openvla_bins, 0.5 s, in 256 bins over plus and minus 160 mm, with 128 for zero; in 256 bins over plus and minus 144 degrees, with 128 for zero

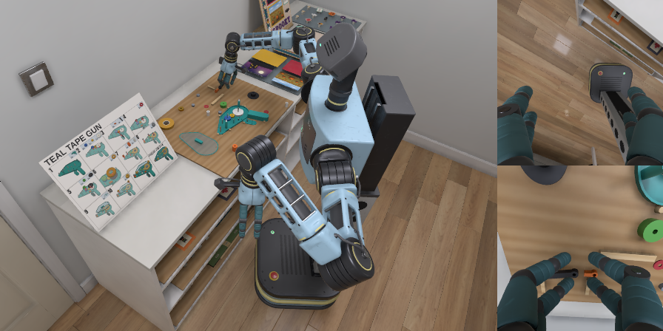R -106 -400 1686, -17 61 77, -44 65 -61, 20, tips 18 -18 131, 19 18 131, -19 17 131, -19 -16 131. L 3 122 918, -6 66 75, 2 -75 66, 112, tips 19 66 131, 19 -66 131, -19 -66 131, -19 66 131. Base. Camera 1064, 6 -66 -75

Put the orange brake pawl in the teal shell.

91 124 132 129 128 132 49 128 129 128 128 128 128 128 128 128 128 128 128 128 128 128 128 128 128 255 128 128 128 128 128 128 128 128 128 128 128 128 128 128 128
